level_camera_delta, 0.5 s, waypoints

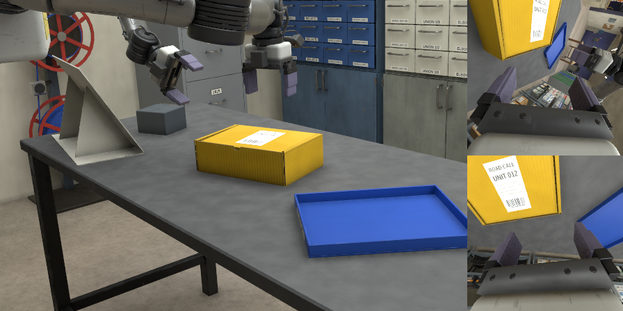R 66 261 1403, 1 100 2, 81 0 -59, 94. L -132 262 1553, 68 53 -50, 42 -85 -32, 94. Base. Camera 484, -2 28 96, 100 7 0

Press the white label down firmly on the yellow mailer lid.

done
